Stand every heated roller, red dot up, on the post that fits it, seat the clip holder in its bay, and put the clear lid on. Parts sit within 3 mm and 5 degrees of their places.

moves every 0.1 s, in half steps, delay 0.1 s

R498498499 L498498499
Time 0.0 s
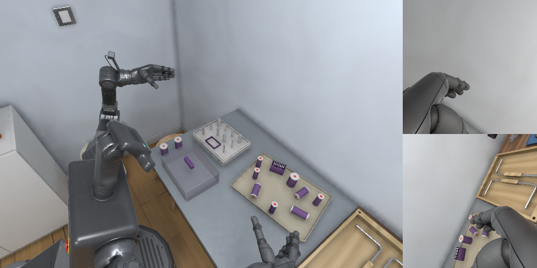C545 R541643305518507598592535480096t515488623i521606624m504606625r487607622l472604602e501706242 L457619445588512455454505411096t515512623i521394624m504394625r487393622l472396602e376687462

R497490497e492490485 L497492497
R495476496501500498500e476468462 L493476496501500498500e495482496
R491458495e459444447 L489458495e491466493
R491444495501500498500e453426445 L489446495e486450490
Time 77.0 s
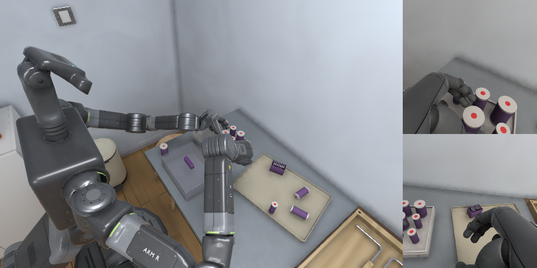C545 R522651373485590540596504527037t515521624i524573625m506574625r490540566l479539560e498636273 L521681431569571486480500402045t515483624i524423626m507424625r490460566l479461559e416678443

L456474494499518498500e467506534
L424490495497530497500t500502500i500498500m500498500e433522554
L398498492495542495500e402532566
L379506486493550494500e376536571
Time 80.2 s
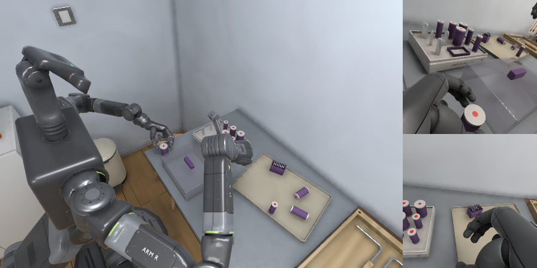C545 R522651373485590540596504527037t515521624i524573625m506574625r490540566l479539560e498636273 L450693419526557422405500468043t515481624i524423626m507424625r490460566l479461559e340671473

Li500501500
Lt500498500i500503500m500503500
Lt500495500i500506500m500505500
Li500506500m500505500
Lt500495500i500506500m500505500
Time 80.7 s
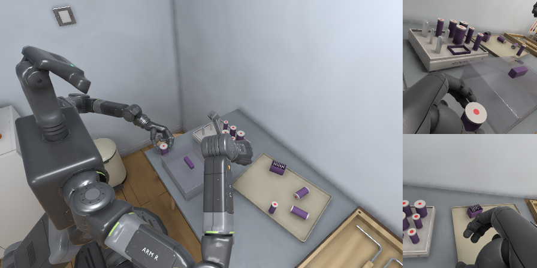C545 R522651373485590540596504527037t515521624i524573625m506574625r490540566l479539560e498636273 L450694419526558422405500468038t515480624i524427626m507427625r490460566l479461559e340671472

Lt500496500m500504500
Lt500497499m500501499
Lt501492499i499504499m500503499r500500498l500500498
Lt501488497i499505498m500504498r500500497
Ll501500497
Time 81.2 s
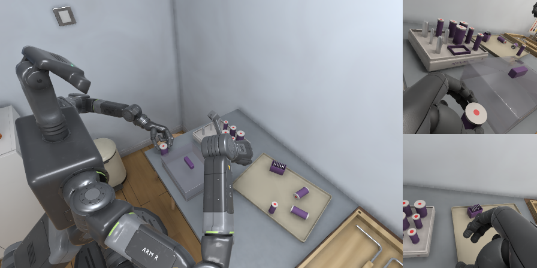C545 R522651373485590540596504527037t515521624i524573625m506574625r490540566l479539560e498636273 L450694419526558422405500468032t515477624i524431626m507430625r490460566l479461559e340671472

Lt501487497i499507498m499506498r500500497
Lt501488498r500500497l501499498
Ll501500498
Lr500500497l500500498
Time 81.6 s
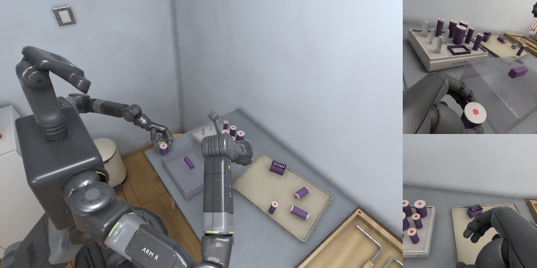C545 R522651373485590540596504527037t515521624i524573625m506574625r490540566l479539560e498636273 L450694419526558422405500468030t515476624i524431625m506431625r490460562l479461556e340671472

hold
L500492500500498500500t500488497r500499497l500500498
L502478501
L510460507500494500500
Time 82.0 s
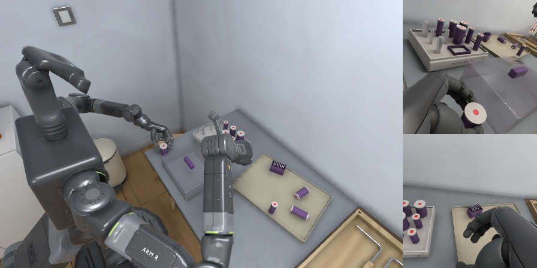C545 R522651373485590540596504527037t515521624i524573625m506574625r490540566l479539560e498636273 L450693419526558422405500468030t515476625i524432625m506431625r490460559l479460554e340671472

L524442517500486500500r500499498l500499499
L546434530500474500500
L567430542500464500500
L583436551502456501500r499499499l500499499
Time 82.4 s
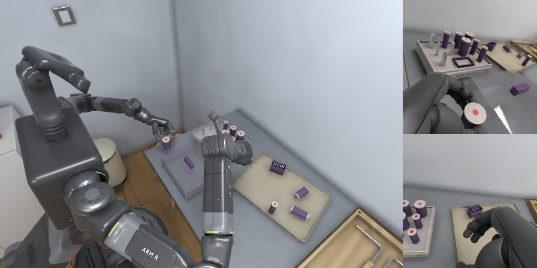C545 R522651373485590540596504527037t515521624i524573625m506574625r490540566l479539560e498636273 L455684422533558425409500459030t515476624i524432625m506431625r490459557l478460552e344671473

L592444556502450501500
L596454559502448501500
L597462559500446500500e614524479
L599468560502446501500e617514475
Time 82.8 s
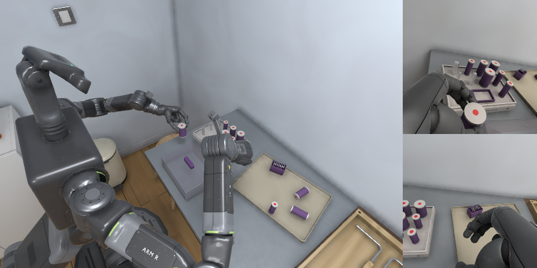C545 R522651373485590540596504527037t515521624i524573625m506574625r490540566l479539560e498636273 L474673434555558440426500433030t515476624i524432625m506431625r490458556l478459551e362678471

L601474560502444501500e621508468
L603478561502444501500e624502461
L604488559502444501500e619492455
L597496555502448501500
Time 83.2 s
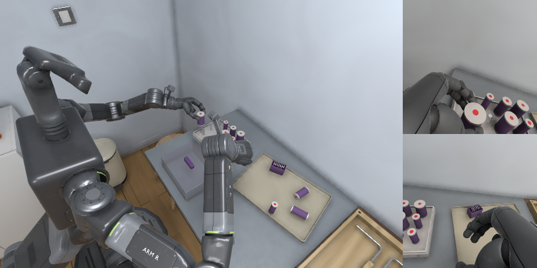C545 R522651373485590540596504527037t515521624i524573625m506574625r490540566l479539560e498636273 L495667447573559464456499410030t515476624i524432625m506431625r490458556l478459551e385680466

L584504547502454501500
L562512537501464502500
L539520524501478502500
L519518514502488501500
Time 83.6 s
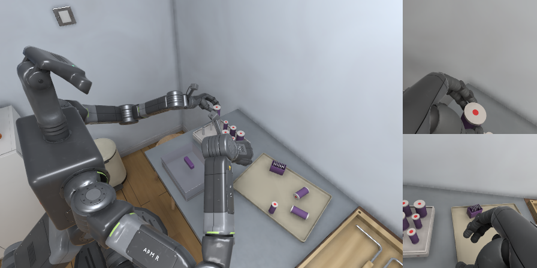C545 R522651373485590540596504527037t515521624i524573625m506574625r490540566l479539560e498636273 L513667457580559488485500401030t515476624i524432625m506431625r490458556l478459551e404677457

L505510505
hold
hold
hold
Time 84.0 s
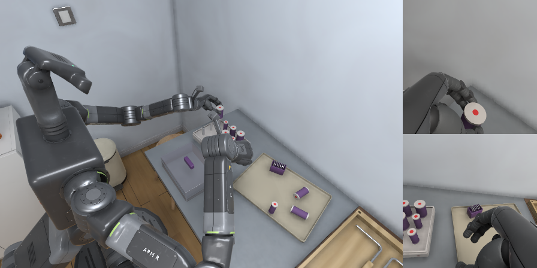C545 R522651373485590540596504527037t515521624i524573625m506574625r490540566l479539560e498636273 L516670459580560493491500400030t515476624i524432625m506431625r490458556l478459551e406677454

L498502499499500502500
L498506499
L496508499498500501500
L496510501
L498510501
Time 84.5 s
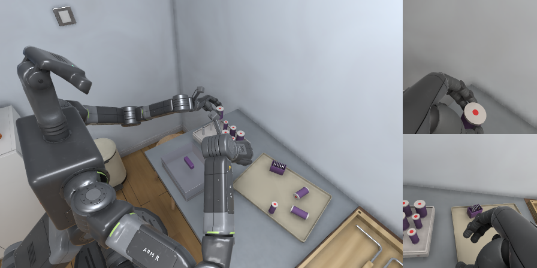C545 R522651373485590540596504527037t515521624i524573625m506574625r490540566l479539560e498636273 L516671459579560492491500400030t515476624i524432625m506431625r490458556l478459551e406678454

L498510501
L498510501
L498508501e497498503
L498506501
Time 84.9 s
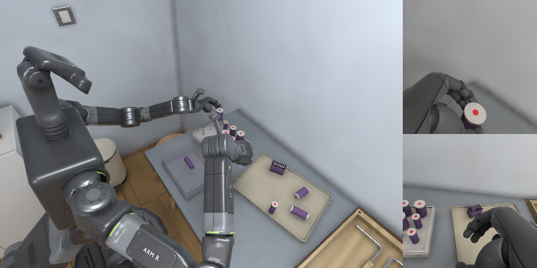C545 R522651373485590540596504527037t515521624i524573625m506574625r490540566l479539560e498636273 L516674459579560492491499400030t515476624i524432625m506431625r490458556l478459551e405679454

hold
hold
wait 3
L496496499
hold
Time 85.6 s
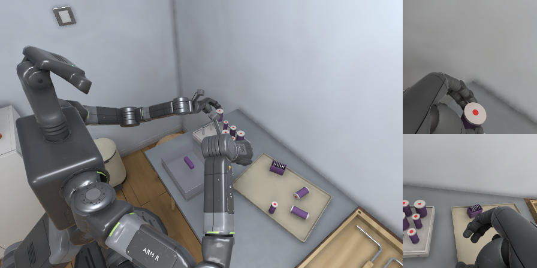C545 R522651373485590540596504527037t515521624i524573625m506574625r490540566l479539560e498636273 L516675459579560492491499400030t515476624i524432625m506431625r490458556l478459551e405679454

L496496501
hold
hold
hold
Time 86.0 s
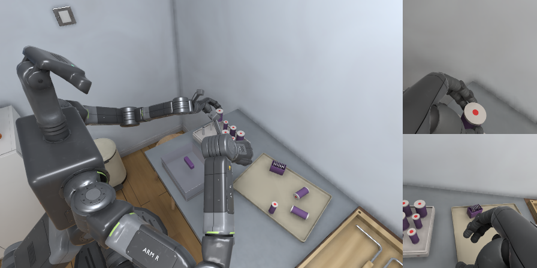C545 R522651373485590540596504527037t515521624i524573625m506574625r490540566l479539560e498636273 L516675459579560492491499400030t515476624i524432625m506431625r490458556l478459551e405679454

L498508499
L498522499
L498534499
L498536501
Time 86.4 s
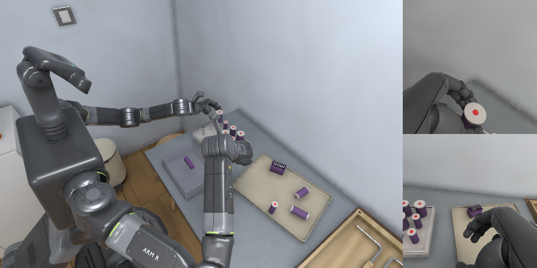C545 R522651373485590540596504527037t515521624i524573625m506574625r490540566l479539560e498636273 L516678459579560492491499400030t515476624i524432625m506431625r490458556l478459551e404679454

L496532501
L496526501t500491498i500505499m500504499r500499500
L496516499t500497500i500502500m500501500
Lt500501500i500499500m500499500r500501500
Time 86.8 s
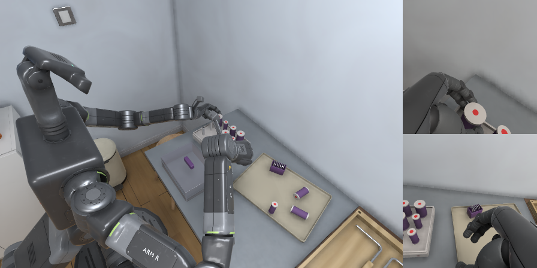C545 R522651373485590540596504527037t515521624i524573625m506574625r490540566l479539560e498636273 L516684459579560492491499400030t515477624i524432625m506431625r490457556l478459551e402683453

Lt500501500i500499500m500499500r500501500
Lt500502500i500498500m500498500
L498498501t500502500i500498500m500498500
Lt500505500i500494500m500494500r500500501l500501501
Lr500502503l501502503
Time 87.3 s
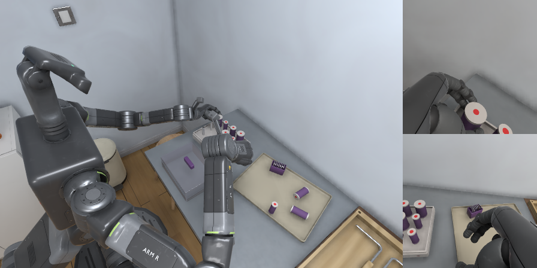C545 R522651373485590540596504527037t515521624i524573625m506574625r490540566l479539560e498636273 L515685459579560492491499400036t515479625i524429625m506428625r490458556l478459551e402683452

Lr500501506l501502505
Li500498500l501501503
Lr500500503l500500502
Lr500500502l500500502
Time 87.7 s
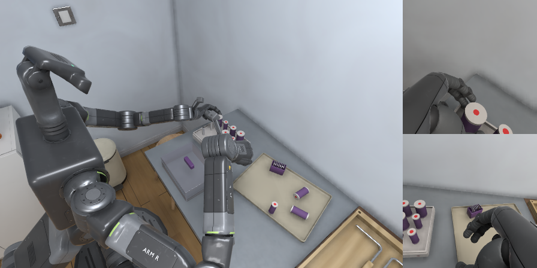C545 R522651373485590540596504527037t515521624i524573625m506574625r490540566l479539560e498636273 L515685459579560492491499400045t515483624i524424625m506423625r490460562l479461556e402683452

Lr500500502
Lr500500502
Lr500500502l501500502
Lr500500502
R503498497500502500500t500503499m500498499 L498490499r500500502
R511498491502508499500t501508499i500497500m500496499r500500498l500501498 L498478499l500500501
R524504480507516498500t500502500i500499500m500499500r499500500l500501500 L493462504e506484514
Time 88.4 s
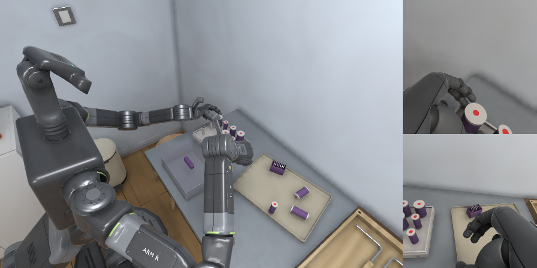C545 R523651372485590541597504526035t515522624i524573625m506573625r490540566l479539560e497636273 L516684459579560492491499400045t515483624i524423625m506423625r490460566l479461559e402683452

R538518467511524497500t500504500i500498500m500498500r500500499l500500499 L482452513e500480523
R552536455516534496500t500496500i500501500m500501500r500500501l500500501 L461446528e482482532
R565550446518542495500t500497500m500501500 L439444545e461486541
R573560440521546493500l500500501 L419444558e443488548
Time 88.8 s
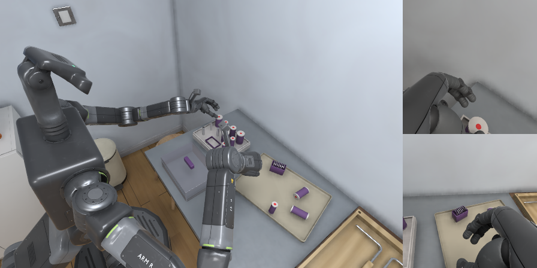C545 R532656366496586550600501507031t515525624i524571625m506571625r490540565l479539559e493636266 L511675463579560492491499400045t515483624i524423625m506423625r490460566l479461559e401680456

R576564439521548493500 L408448565501500498500e429488551
R575566440520548495500 L403452570501498498500e421486550
R575570442520548495500 L402456572e415484549
R567566446518544495500 L400458573e411480543
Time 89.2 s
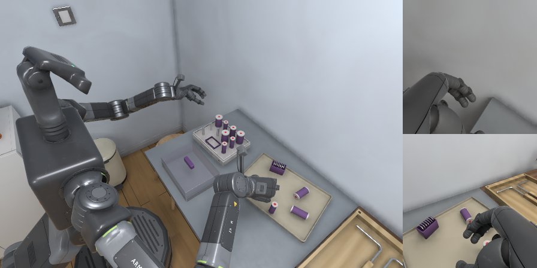C545 R548669354516578560597499475034t515522624i524572625m506572625r490540566l478539560e487637258 L493665476580560493492500400045t515483624i524423625m506423625r490460566l479461559e388677466

R557558454516538494500 L400460573501500498500e404478537
R541544466512528495500 L400462573e399474532
R527534479507518498500 L398464573501498498500e396470529
R513520489504510499500 L397466575e394466522
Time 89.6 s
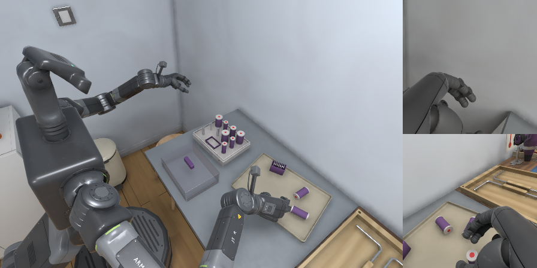C545 R560680346533572562588500453034t515522624i524572625m506572625r490540566l478539560e486639258 L474657490581559494492500400045t515483624i524423625m506423625r490460566l479461559e369673474

L398470573e392462515
L406474567501500498500e398462506
R498498499 L416478559e406462500
L434486548e426466497
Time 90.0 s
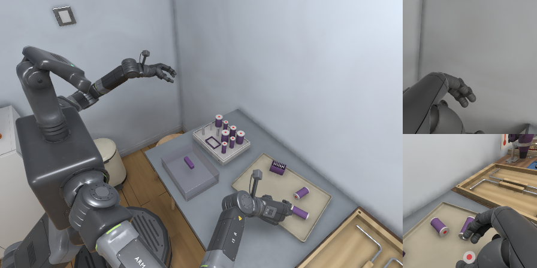C545 R561683345534571562587500451034t515522624i524572625m506572625r490540566l478539560e486640258 L454652504581558494493500400045t515483624i524423625m506423625r490460566l479461559e348666477

L453494534
L474500518
L490498507
hold
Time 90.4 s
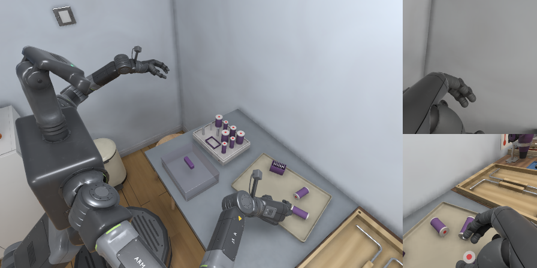C545 R561683345534571562587500451034t515522624i524572625m506572625r490540566l478539560e486640258 L446651510581558494493500400045t515483624i524423625m506423625r490460566l479461559e336661477

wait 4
L498500499
hold
hold
hold
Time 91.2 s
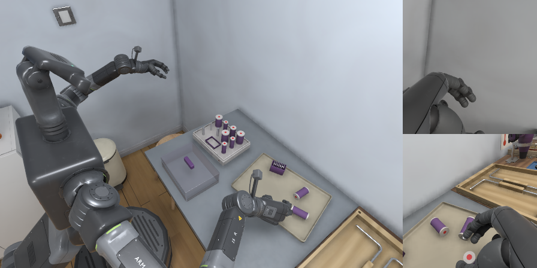C545 R561683345534571562587500451034t515522624i524572625m506572625r490540566l478539560e486640258 L446651510581558494493500400045t515483624i524423625m506423625r490460566l479461559e336661477

R500506500
R501518498
R499532498499500498500
R499538498t500502500i500498500m500498500
R498534499i500499500m500499500
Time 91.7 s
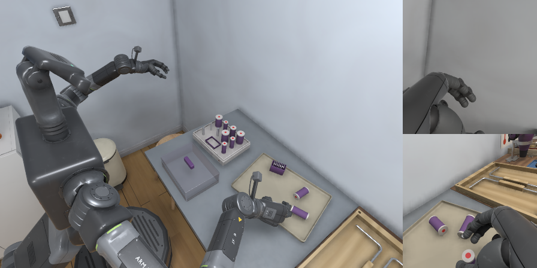C545 R561686345535571561587500451034t515522624i524572625m506572625r490540566l478539560e486641259 L446651510581558494493500400045t515483624i524423625m506423625r490460566l479461559e336661477

R498526499t500507499i500497499m500497499r500500498l501500498
R498514499500502500500t500499500i500501500m500501500r500500501l501500500
Rt500503500i500498500m500498500r500500499
Rt500498501i500500501m500499501r500500501l500500501
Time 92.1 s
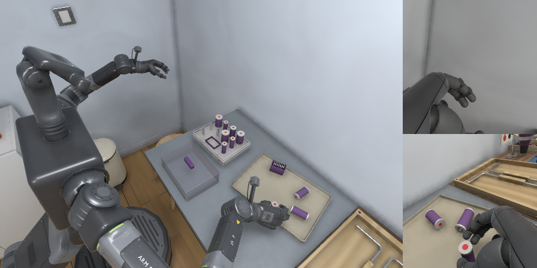C545 R561692345535571561587499451028t515527624i524570625m506570624r490540565l479539559e487642259 L446651510581558494493500400045t515483624i524423625m506423625r490460566l479461559e336661477

Rt500501500i500500501m500499500
Rt500506499i500498500m500497500r500500499l500500499
Rt500504500i500495500m500496500r500500501l500499500
Ri500494500r500500501l500500501
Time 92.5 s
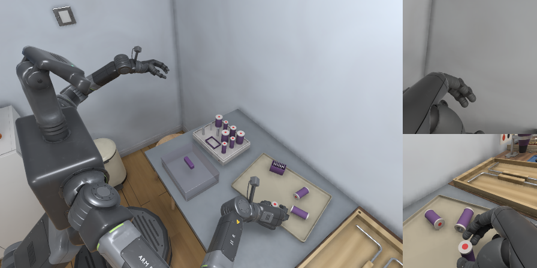C545 R561692345536571561587499450025t515528624i524569626m506568625r490540565l479539559e487643260 L446651510581558494493500400045t515483624i524423625m506423625r490460566l479461559e336661477

Rt500501501i500495500m500496500r500500501l500500501
Rt500503500i500494500m500495500
hold
Rt500501500i500499500m501500500
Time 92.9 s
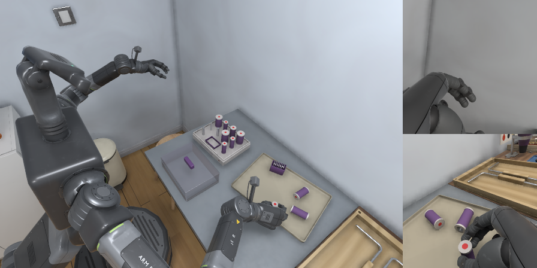C545 R561692345536571561587499450018t515530625i524563626m506563625r490540567l479539560e487643260 L446651510581558494493500400045t515483624i524423625m506423625r490460566l479461559e336661477

Rt500506498i499498499m500499499r500500498l500500498
Rt501511497i499496498m500497498r500500497l501500497
Rt501511497i499495498r500500497
Rt501511497i499493498m500495498r500500497l501501497
Ri499494498r500500497
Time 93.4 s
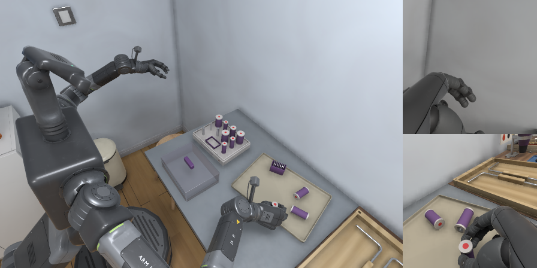C545 R561692345536571561587499450016t515532624i524562625m506563625r490540564l479539557e487643260 L446651510581558494493500400045t515483624i524423625m506423625r490460566l479461559e336661477

Rr500500497l501500498
Rr500500497l500500498
hold
R498492501r500501497l500500498
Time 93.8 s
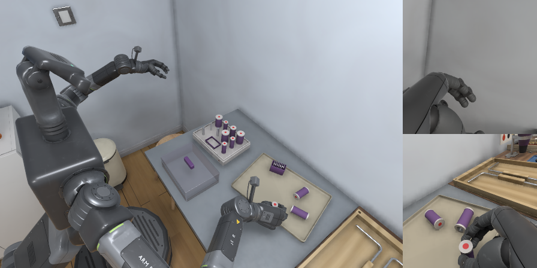C545 R561692345536571561587499450016t515531624i523562625m507563625r490540560l479540554e487643260 L446651510581558494493500400045t515483624i524423625m506423625r490460566l479461559e336661477

R496480507500498500500
R487466523500496500500r500501498l500501498
R475456545500494500500
R461452570500492500500r499501499
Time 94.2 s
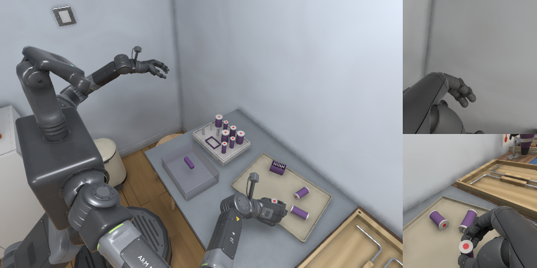C545 R560688348535571562588499452016t515531624i523562625m507563625r490541558l479540552e487642260 L446651510581558494493500400045t515483624i524423625m506423625r490460566l479461559e336661477

R454450589498490499500e533514545
R448450602498488501500r500501499l500501499e541514560
R444454607498488501500
R442458608498488501500
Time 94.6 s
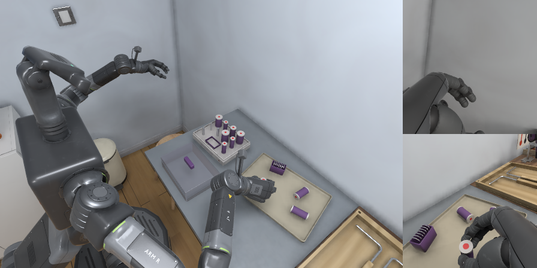C545 R551678366530572563591499458016t515531624i523562625m507563625r490542557l478541551e493645268 L446651511581558494493500400045t515483624i524423625m506423625r490460566l479461559e336661477

R441460610500486500500r499501499 L499498498
R442462608500486500500
R442466608500486500500e534512599
R441466610498488499500e530508604
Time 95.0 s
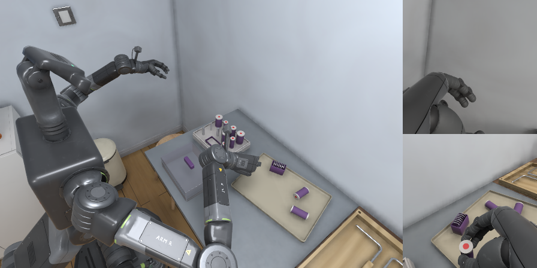C545 R539671388524572565594499466016t515531624i523562625m507563625r490542556l478542551e501650285 L446651510581558494493500400045t515483624i524423625m506423625r490460566l479461559e336661477

R442470608498488499500e524502611
R440472610498486499500e518500613 L499496498501500498500
R441476610500486500500e509498613
R441476610500486500500e500496615
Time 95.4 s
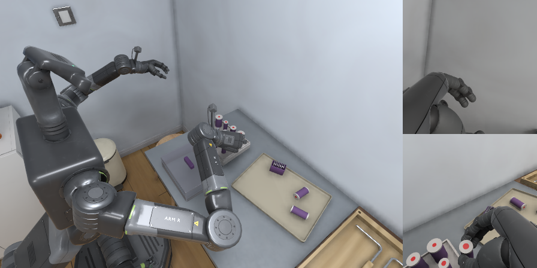C545 R527666410518573565597499475016t515531624i523562625m507563625r489542556l478542551e506651306 L446651511582558494493500400045t515483624i524423625m506423625r490460566l479461559e336661477

R441480612500486500500e492496614
R441488610498486501500e486492613 L501498498
R441494610498488501500e479492609 L501498498
R446504601500488500500e474496597
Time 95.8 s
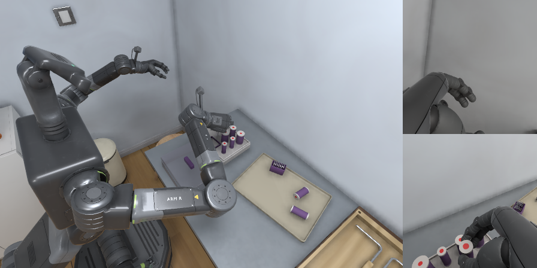C545 R515663433511574566599499484016t515531624i523562625m507563625r489542556l478542551e505650329 L446651511582558494493500400045t515483624i524423625m506423625r490460566l479461559e336661476

R452516586500490500500e472504577
R466526559500492500500e477512552
R480528532e486514527
R493524510
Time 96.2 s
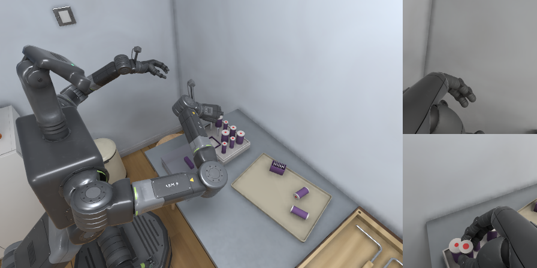C545 R507667449507575566600499490015t515531624i523562625m507563625r489542556l478542551e500650345 L446651511582558494493500400045t515483624i524423625m506423625r490460566l479461559e336661476

hold
hold
hold
hold
hold
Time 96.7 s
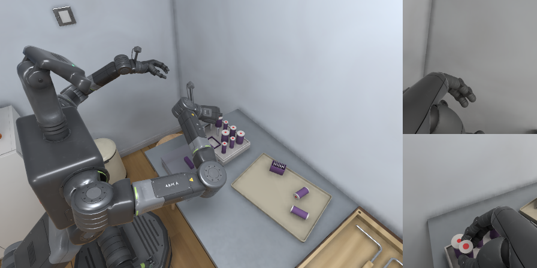C545 R506669450507575566600499490015t515531624i523562625m507563625r489542556l478542551e500651347 L446651511582557494493500400045t515483624i524423625m506423625r490460566l479461559e336661476

hold
R501498496
hold
R501498496
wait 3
R501498498498500501500
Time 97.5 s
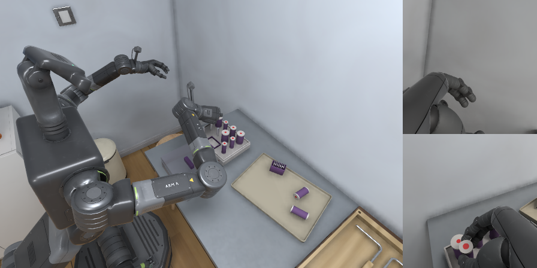C545 R506669450507575566600499490015t515531624i523562625m507563625r489542556l478542551e500651346 L446651511582557494493500400045t515483624i524423625m506423625r490460566l479461559e336661476

R500502500495500503500
R499504502493500502500
R498508499
R499508498
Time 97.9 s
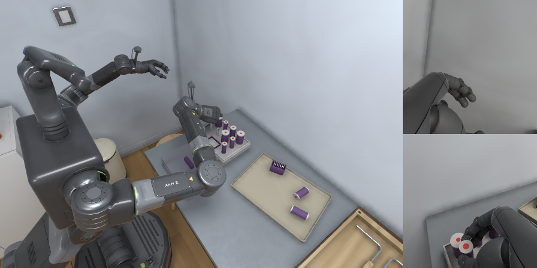C545 R506670450506577563600500491015t515531624i523562625m507563625r489542556l478542551e499651347 L446651511582558494493500400045t515483624i524423625m506423625r490460566l479461559e336661476

R501510496
R501510496
R501512498
R499510498i500495499r500501500
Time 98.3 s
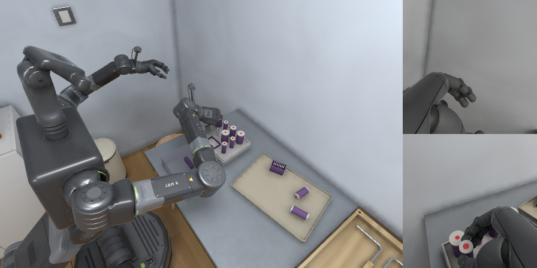C545 R507673450506577563600500490015t515531624i523562625m507563625r489542556l478542551e499652347 L446651511582558494493500400045t515483624i524423625m506423625r490460566l479461559e336661476

hold
hold
hold
R501508498
